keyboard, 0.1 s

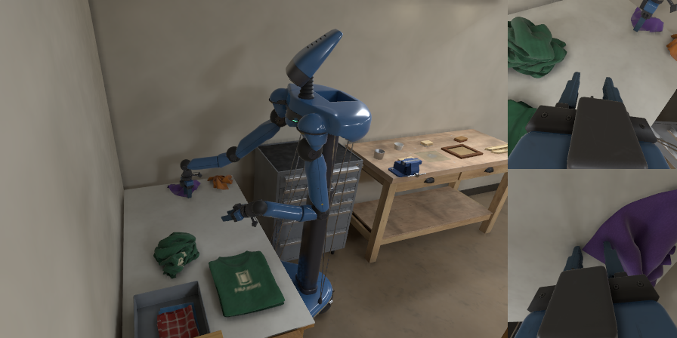R -402 1189 1820, -3 100 4, -59 -5 80, 41. L -109 1036 1387, -74 54 40, 48 0 88, 45. Base. Camera 1206, 1 48 88, 100 -3 0

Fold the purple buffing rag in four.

R> x3
